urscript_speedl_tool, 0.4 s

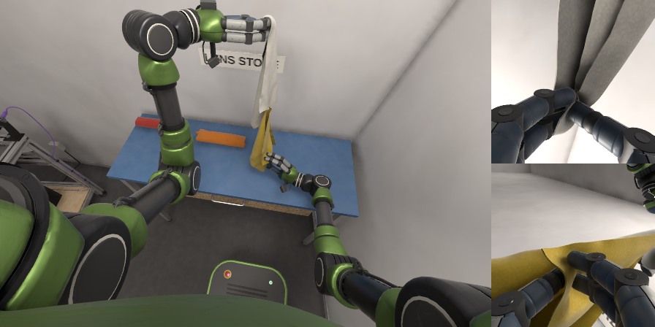R 89 686 438, -76 -54 35, 49 -84 -23, 0, tips 0 -6 146, 12 3 147, -12 4 147. L 41 232 487, 99 6 9, -10 17 98, 0, tips 0 3 142, 12 -7 146, -12 -7 146. Base. Camera 1710, 0 86 52, 100 0 0

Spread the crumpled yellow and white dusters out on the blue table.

speedl(in_tool([-0.003, -0.002, 0.002, 0.00, 0.00, 0.00]), a=5) # right
rq_move(254) # right
set_thumb([0.000, 0.000, 0.000]) # right
set_index([0.000, 0.000, 0.000]) # right
set_middle([0.000, 0.000, 0.000]) # right
speedl(in_tool([0.001, 0.004, -0.002, 0.00, 0.00, 0.00]), a=5) # left
rq_move(255) # left
set_thumb([0.000, 0.000, 0.000]) # left
set_index([0.000, 0.000, 0.000]) # left
set_middle([0.000, 0.000, 0.000]) # left
set_base([-0.120, 0.085, 0.000])
